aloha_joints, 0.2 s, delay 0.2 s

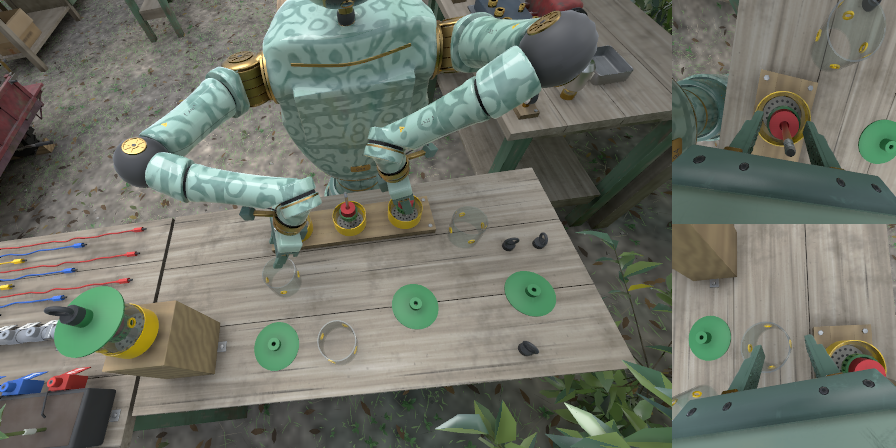R joints 111 37 -110 120 127 -126 27, 429 -233 934, 8 -46 -88, -99 -17 1, 57. L joints 130 10 -124 129 126 -77 37, 320 99 921, 0 26 -97, 100 0 0, 56. Torso joints 279. Base. Camera 758 -33 1581, -51 -7 -86, 8 99 -12
[2.269, 0.167, -2.156, 2.257, 2.196, -1.351, 0.639, 0.51, 1.934, 0.641, -1.925, 2.102, 2.212, -2.190, 0.464, 0.51, 0.279, 0.000, 0.000, 0.000]

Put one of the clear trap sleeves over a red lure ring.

[2.297, 0.178, -2.138, 2.260, 2.237, -1.365, 0.623, 0.51, 1.936, 0.678, -1.927, 2.118, 2.200, -2.194, 0.447, 0.51, 0.279, 0.000, 0.000, 0.000]
